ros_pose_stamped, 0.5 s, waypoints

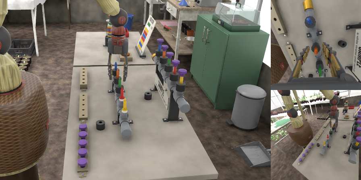R 504 195 112, 0 0 -100, 100 -5 -1, 52. Camera 505 -1079 697, 6 89 -46, 100 -5 4
pose: {position: {x: 0.5040, y: 0.1953, z: 0.1120}, orientation: {x: -0.724, y: -0.690, z: 0.000, w: 0.003}}
gripper: {position: 0.0519}

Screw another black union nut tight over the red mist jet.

pose: {position: {x: 0.5159, y: 0.1933, z: 0.1750}, orientation: {x: -0.523, y: -0.852, z: -0.019, w: -0.014}}
